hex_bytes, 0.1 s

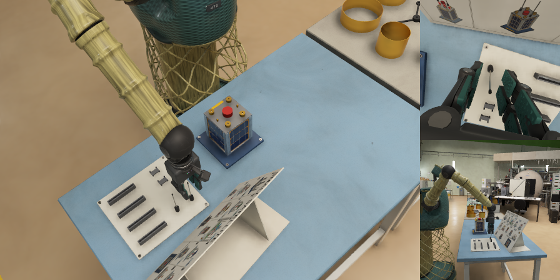R -152 1086 594, 0 100 1, -77 1 -64, 36. Base. Camera 2056, -7 82 57, 100 8 0

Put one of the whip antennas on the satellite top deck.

7FE804818800800800AEC800800800
